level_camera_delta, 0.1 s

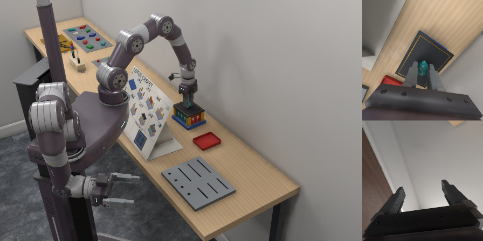R -173 962 1019, 99 7 -8, 9 -5 99, 94. L 11 1151 1847, 0 100 0, 56 0 83, 26. Base. Camera 1238, -1 56 83, 100 2 0

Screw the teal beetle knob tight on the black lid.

R500500500 L500501499500500500528 B500500500
